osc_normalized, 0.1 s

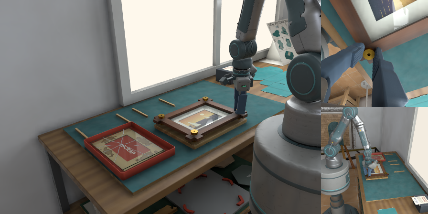R 391 -54 70, 5 -3 -100, 87 -49 6, 24. Base. Camera -416 672 557, 83 -39 -40, -45 -89 -6

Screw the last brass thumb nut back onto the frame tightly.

[0.000, -0.004, -0.005, 0.004, 0.001, -0.105, 0.69, 0.000, 0.000, 0.000]
